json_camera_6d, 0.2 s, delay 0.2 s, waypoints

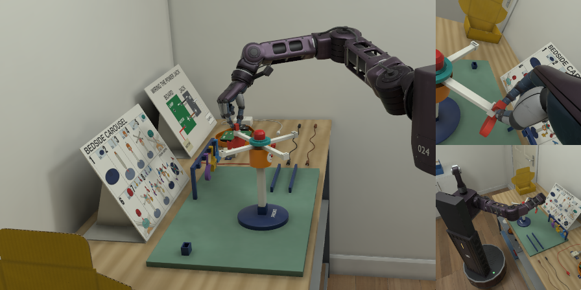R 47 -60 1561, 14 98 14, -86 19 -48, 2, tips 13 28 104, 13 49 106, 5 37 57, -8 34 51, -18 34 46. Base. Camera 730, -7 -94 -34
{"arm": {"position": [0.047, -0.060, 1.561], "rotation": [0.497, 0.050, -0.867, -0.856, 0.192, -0.480], "gripper": 0.002, "thumb": [0.013, 0.028, 0.104], "index": [0.013, 0.049, 0.106], "middle": [0.005, 0.037, 0.057], "ring": [-0.008, 0.034, 0.051], "little": [-0.018, 0.034, 0.046]}, "base": [0.000, 0.000, 0.000]}

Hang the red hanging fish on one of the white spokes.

{"arm": {"position": [0.043, -0.054, 1.561], "rotation": [0.528, 0.040, -0.849, -0.836, 0.199, -0.511], "gripper": 0.000, "thumb": [0.014, 0.034, 0.103], "index": [0.014, 0.044, 0.104], "middle": [0.005, 0.037, 0.056], "ring": [-0.008, 0.034, 0.051], "little": [-0.018, 0.034, 0.046]}, "base": [0.000, 0.000, 0.000]}
